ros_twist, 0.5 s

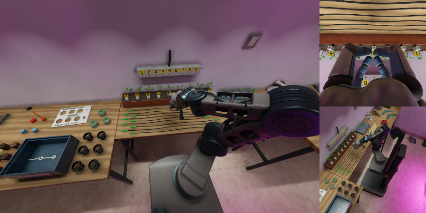R 483 -17 200, 63 -2 -78, 57 69 44, 17, tips 0 -19 155, 16 0 154, 0 17 154, -16 0 154. Base. Head -8 50. Camera 16 152 726, 64 -9 -77, -14 -99 0

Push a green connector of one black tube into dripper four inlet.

twist: {linear: {x: 0.004, y: -0.026, z: -0.007}, angular: {x: 0.00, y: 0.00, z: -0.16}}
gripper: {position: 0.029}
thumb: {thumb_x: 0.000, thumb_y: 0.000, thumb_z: 0.000}
index: {index_x: 0.000, index_y: 0.000, index_z: 0.000}
middle: {middle_x: 0.000, middle_y: 0.000, middle_z: 0.000}
ring: {ring_x: 0.000, ring_y: 0.000, ring_z: 0.000}
cmd_vel: {linear: {x: 0.000, y: 0.000}, angular: {z: 0.000}}
head: {pan: 0.00, tilt: 0.00}
